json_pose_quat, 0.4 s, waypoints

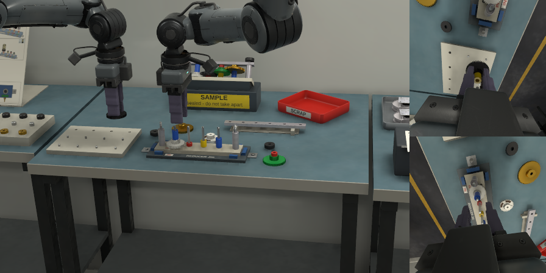R 352 28 100, 0 1 -100, 100 0 0, 34. L 355 189 109, 0 0 -100, -100 0 0, 18. Base. Camera -1122 -388 693, 89 22 -39, 22 -98 -4
{"right": {"position": [0.352, 0.028, 0.100], "rotation": [0.002, -0.707, -0.707, -0.004], "gripper": 0.034}, "left": {"position": [0.355, 0.189, 0.109], "rotation": [0.001, -0.709, 0.705, 0.001], "gripper": 0.018}, "base": [0.000, 0.000, 0.000]}

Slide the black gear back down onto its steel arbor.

{"right": {"position": [0.338, -0.128, 0.101], "rotation": [0.000, -0.707, -0.708, 0.001]}, "left": {"position": [0.354, 0.048, 0.105], "gripper": 0.000}}
